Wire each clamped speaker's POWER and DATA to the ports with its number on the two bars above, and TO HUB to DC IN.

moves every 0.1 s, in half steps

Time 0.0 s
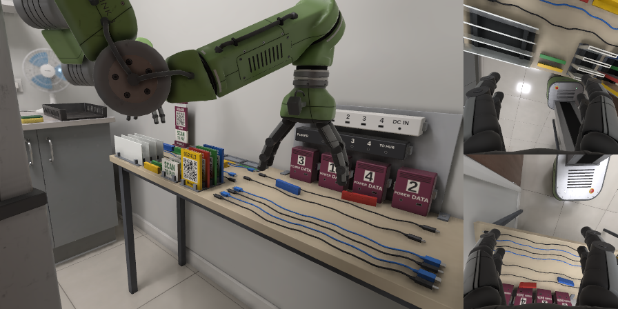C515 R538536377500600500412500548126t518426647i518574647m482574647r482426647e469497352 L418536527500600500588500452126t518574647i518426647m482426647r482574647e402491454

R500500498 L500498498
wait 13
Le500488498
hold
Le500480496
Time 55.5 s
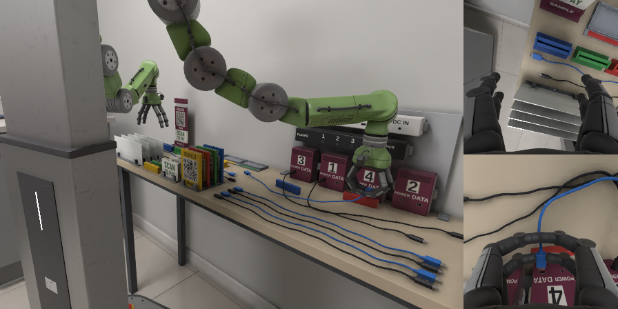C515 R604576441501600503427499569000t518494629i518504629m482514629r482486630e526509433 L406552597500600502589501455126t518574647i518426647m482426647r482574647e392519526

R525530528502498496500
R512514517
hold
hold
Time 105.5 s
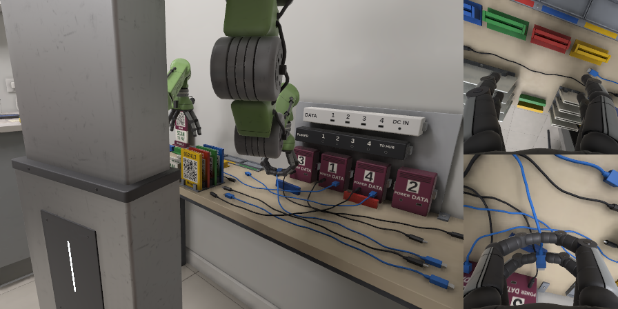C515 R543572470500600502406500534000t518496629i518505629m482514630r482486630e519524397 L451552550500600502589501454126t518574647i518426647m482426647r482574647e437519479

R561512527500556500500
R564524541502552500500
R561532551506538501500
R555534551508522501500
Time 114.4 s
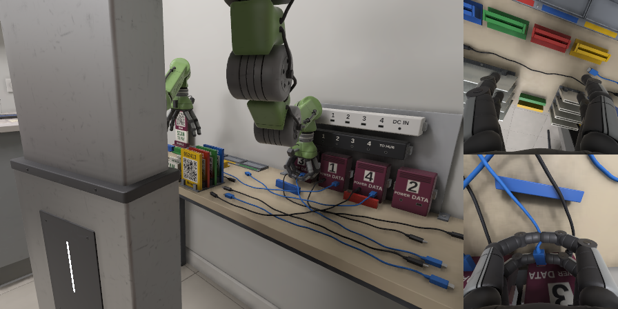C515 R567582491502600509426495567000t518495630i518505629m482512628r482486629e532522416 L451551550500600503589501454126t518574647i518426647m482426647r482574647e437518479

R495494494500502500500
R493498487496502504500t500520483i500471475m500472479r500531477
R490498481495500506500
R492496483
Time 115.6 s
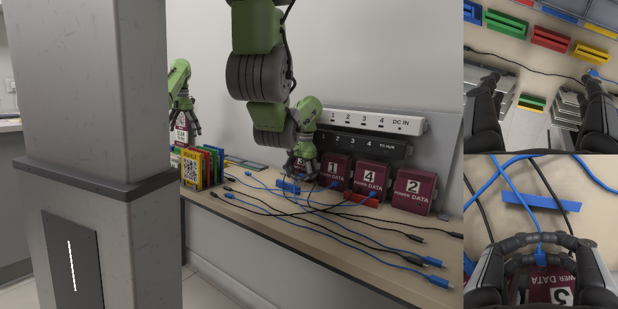C515 R566582488499600507427495568000t518496630i518505629m482512628r482486629e531523414 L451552550500600502589501454126t518574647i518426647m482426647r482574647e437519479

R484484481496500498500
R465468463492498497500
R447458446492488497500e468498461 Le500500502
R434458437494476499500e463498447
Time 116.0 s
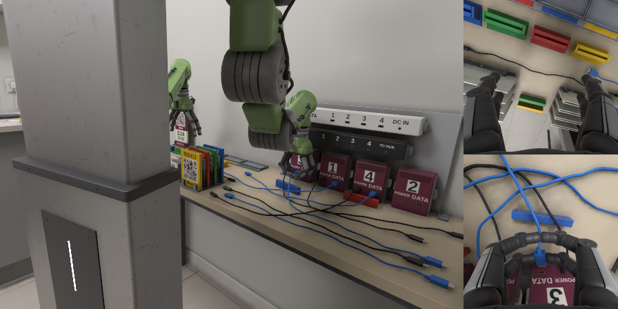C515 R559576481501600503424499565000t518496630i518505629m482512628r482486629e527523409 L451552551500600502589501454126t518574647i518426647m482426647r482574647e437519479

R435470443496462498500e467498449 Le500500502
R444484457498452500500
R451494466498446500500
R458498474500446500500
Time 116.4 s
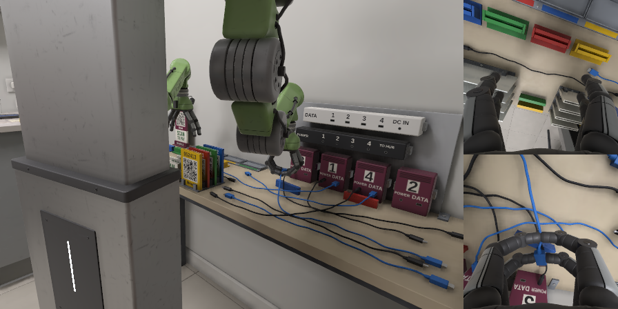C515 R547572471501600502407500537000t518496630i518505629m482512628r482486629e520523398 L451552550500600502589501454126t518574647i518426647m482426647r482574647e437519479

R464504477500448502500
R468506481498448502500
R470508483498446500500
R469510485500446500500
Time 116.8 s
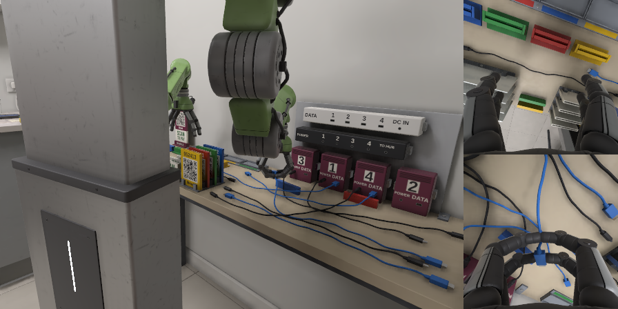C515 R539573467500600502400500498000t518496630i518505629m482512628r482486629e518523392 L451552550500600502589501454126t518574647i518426647m482426647r482574647e437519479

R471510485500448502500
R471510486500448502500
R471518485500448500500
R471524485502448500500
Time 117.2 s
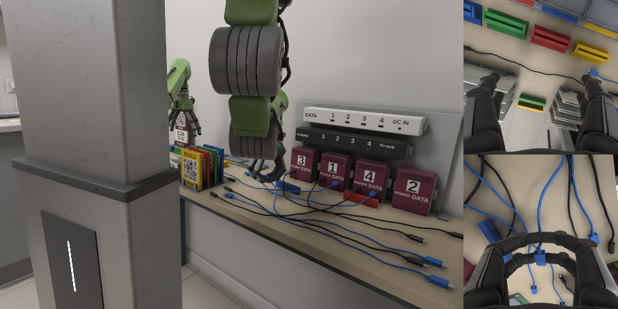C515 R533576464499600502409500460000t518496630i518505629m482512628r482486629e516523388 L451552550500600502589501454126t518574647i518426647m482426647r482574647e437519479

R473534484502452500500
R477542486500460500500
R485544489500474500500
R493538493500486502500
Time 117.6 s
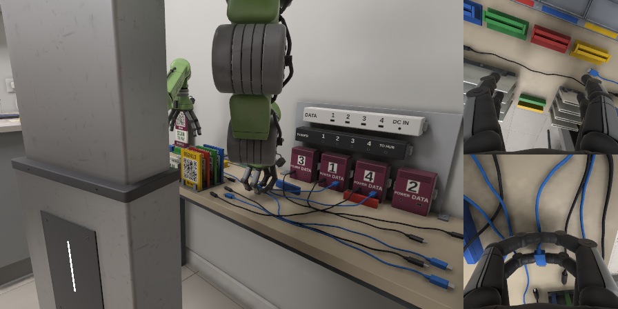C515 R528585462499600501424500435000t518496630i518505629m482512628r482486629e515525385 L451552550500600502589501454126t518574647i518426647m482426647r482574647e437519479

R498522496
hold
R500498498
hold
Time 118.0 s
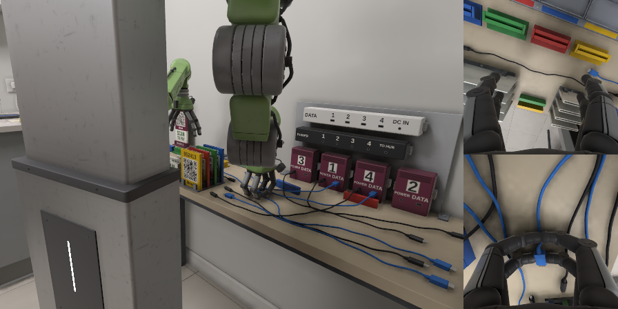C515 R528588462498600501426499433000t518496630i518505629m482512628r482486629e515525384 L451552550500600502589501454126t518574647i518426647m482426647r482574647e437519479

hold
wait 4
R502498498t500517485i500474478m500474482r500528480
Rt500505493i500488490m500486492r500516490
Rt500490499i500508499m500502500r500500499
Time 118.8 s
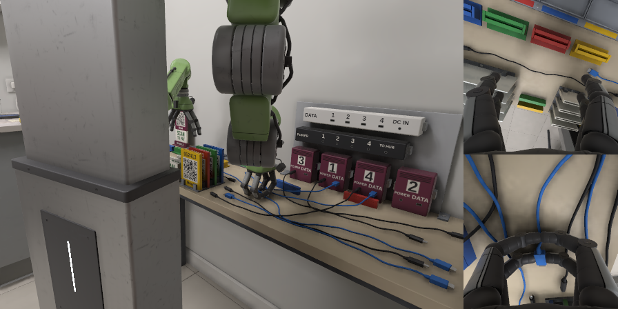C515 R528588461498600501426499433000t518495630i518505629m482512629r482486630e515525384 L451552550500600502589501454126t518574647i518426647m482426647r482574647e437519479

Rt500484501i500515501m500508502r500493501
Rt501485501i500516501m500509501r500493501
Rt501492501i500513502m500508501r500493501
Ri500504501m500503501r500498501
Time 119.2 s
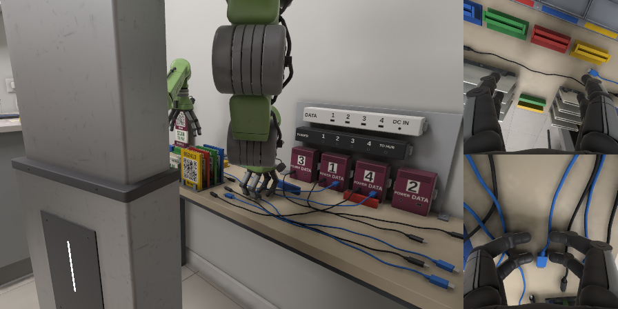C515 R528588461498600501426499433027t519479630i518521630m482521630r482479630e515525384 L451552550500600502589501454126t518574647i518426647m482426647r482574647e437519479

Rt500501500m500499500
Ri500498500r500501500
R500498498m500499500
hold
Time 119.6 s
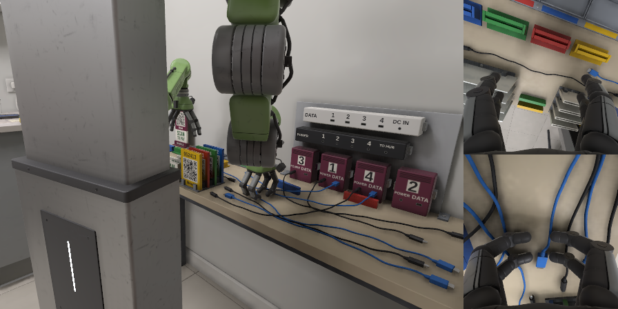C515 R528587461498600501426499433026t519479630i518521631m482521631r482479631e515525384 L451552550500600502589501454126t518574647i518426647m482426647r482574647e437519479

R500496498
R500492498
R500484498
R500472498
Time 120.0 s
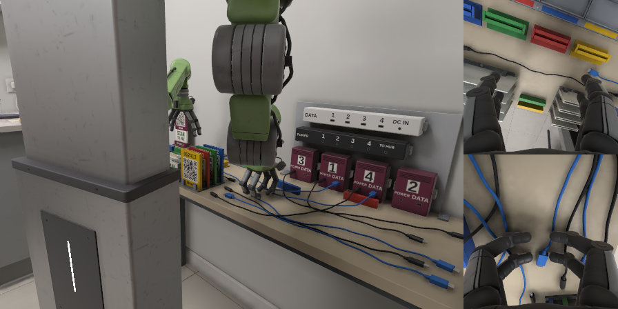C515 R528586461498600501426500433025t519479630i518521631m482521631r482479631e515525384 L451552550500600502589501454126t518574647i518426647m482426647r482574647e437519479

R500460498
R500466498
R500482500
hold
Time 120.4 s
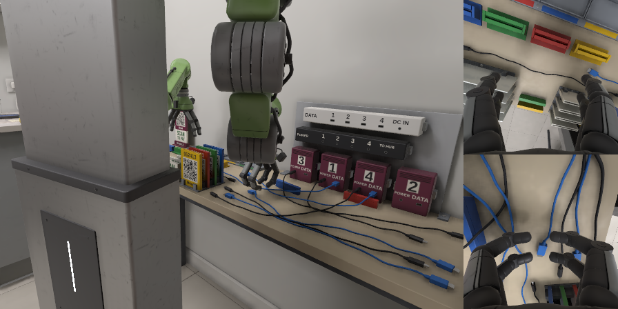C515 R528580462498600502426500433025t519480630i518521631m482521631r482479631e515523385 L451552550500600502589501454126t518574647i518426647m482426647r482574647e437519479

R500500498
hold
hold
R498502498500508498500
R494508497500516498500
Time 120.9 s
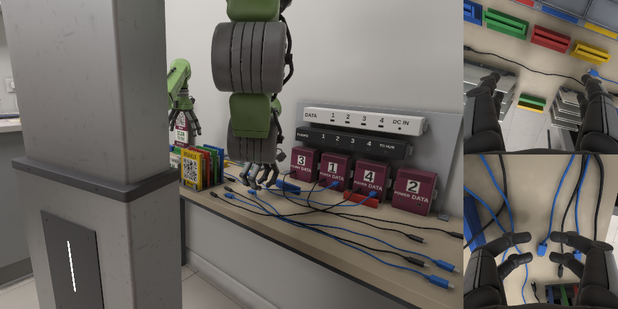C515 R528580461499600501424500435025t519480630i518521631m482521631r482479631e515524385 L451552550500600502589501454126t518574647i518426647m482426647r482574647e437519479

R492512497502524500500
R490514497502528500500
R492514497500526500500
R494512497500522500500
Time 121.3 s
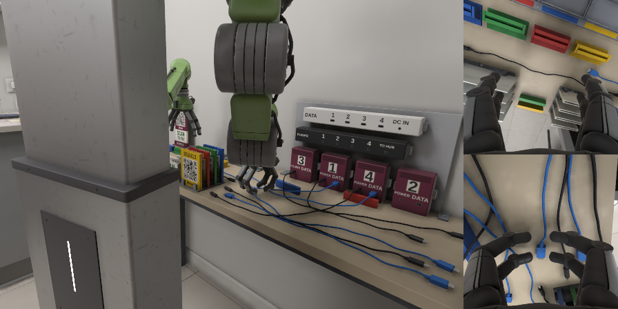C515 R526583461499600502415500448025t519480630i518521631m482521631r482479631e515525384 L451552550500600502589501454126t518574647i518426647m482426647r482574647e437519479

R496510498500512500500
R498512498
R500514498
R500516498
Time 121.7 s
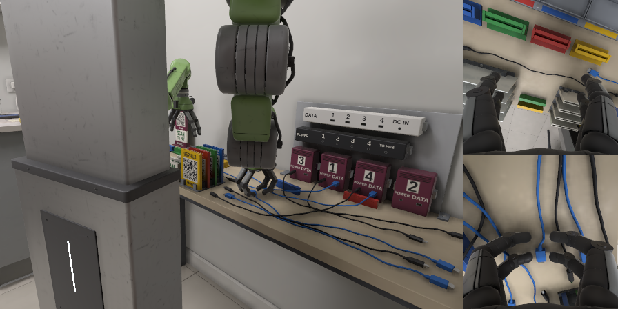C515 R525586461499600502411500455025t519480630i518521631m482521631r482479631e515526384 L451552550500600502589501454126t518574647i518426647m482426647r482574647e437519479

R500514498
R502510498
R502506498
hold
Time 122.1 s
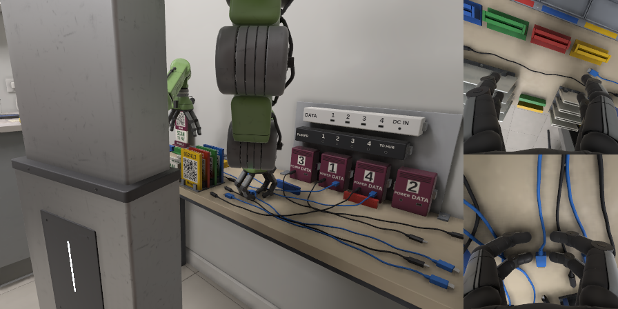C515 R525588461499600502411500455026t519480630i518521630m482521631r482479631e515527384 L451552550500600502589501454126t518574647i518426647m482426647r482574647e437519479

hold
hold
Rt500502500i500497500m500497500r500503500
Rt500504500i500495500m500495500r500505500
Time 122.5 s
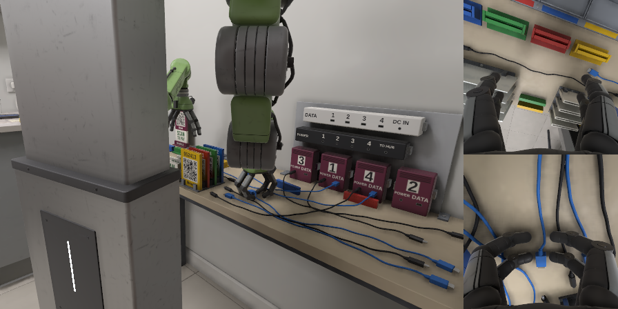C515 R525588461499600502411500455025t519480630i518521630m482521631r482479631e515527384 L451552550500600502589501454126t518574647i518426647m482426647r482574647e437519479

Rm500495500r500505500
Rt500503500i500495500m500495500r500505500
Rt500503501i500496501m500495500r500505500
Ri500496501m500498500r500502500
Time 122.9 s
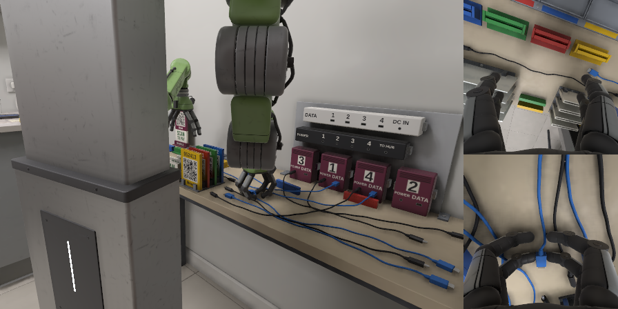C515 R525588461499600502411500455016t519484630i518516630m482515631r482485631e515527384 L451552550500600502589501454126t518574647i518426647m482426647r482574647e437519479

Rt500503500i500495500m500500499r500500499
Rt500504500i500495500m500500499r500500499
Rt500504500i500495500
Rt500504500i500495500
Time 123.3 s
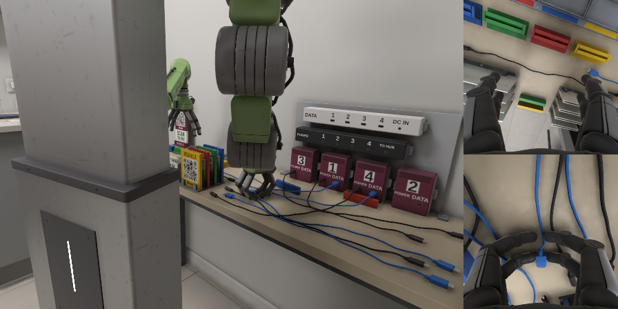C515 R525588461499600502411500455007t519489631i518512631m482516631r482484631e515527384 L451552550500600502589501454126t518574647i518426647m482426647r482574647e437519479

Rt500503500i500495500
Rt500503500i500495500
Rt500503500i500495500
Rt500503500i500495500
